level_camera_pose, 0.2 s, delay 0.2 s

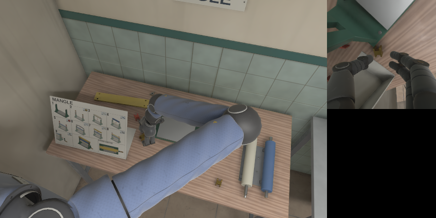R -135 1270 625, -24 97 7, 36 16 -92, 43, tips 0 -33 176, 15 32 178, -15 32 178. Base. Camera 2125, -2 85 53, 100 2 0
R466817406476597507536516408043t500500500i500500500m500500500 B500500500

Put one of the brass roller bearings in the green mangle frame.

R464824409476597507536516408043
